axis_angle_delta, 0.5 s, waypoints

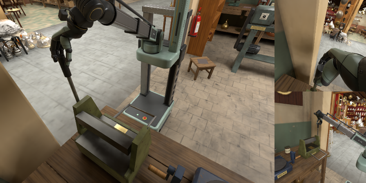R 881 38 509, 38 0 -93, 0 -100 0, 46, tips 15 17 124, 21 77 125, 4 77 125, -12 78 121. Camera 1136 544 781, -63 -41 -66, -54 84 0

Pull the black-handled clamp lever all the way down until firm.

position: 0.1 0.1 -0.1; gripper: 3.8; thumb: 0.0 0.5 0.0; index: 0.0 -0.5 0.0; middle: 0.0 -0.4 0.0; ring: 0.0 -0.5 0.0
